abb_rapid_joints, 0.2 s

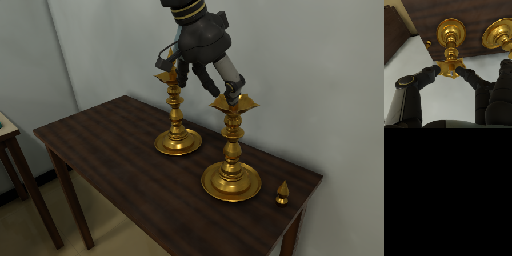R joints 6 32 3 130 -16 -6 -82, 652 -17 297, 40 3 -92, -8 100 0, 35, tips 0 -30 176, 30 119 162, 0 28 178, -30 118 162. Torso joints 698. Camera 346 -462 522, 40 77 -50, 88 -48 -4
MoveAbsJ [6.0,32.3,3.3,130.1,-15.9,-5.8,-82.1], vmax, fine, tool0;
g_MoveTo 35.0;
Set_thumb [0.0,-30.2,175.6];
Set_index [30.3,119.0,161.9];
Set_middle [0.0,28.1,177.9];
Set_ring [-30.3,118.2,162.3];
Set_torso [697.8];

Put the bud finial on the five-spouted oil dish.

MoveAbsJ [13.1,31.6,8.3,131.0,-20.8,-4.1,-84.2], vmax, fine, tool0;
g_MoveTo 35.6;
Set_thumb [0.0,-30.3,175.5];
Set_index [30.3,123.9,157.6];
Set_middle [0.0,28.4,178.0];
Set_ring [-30.3,123.6,157.9];
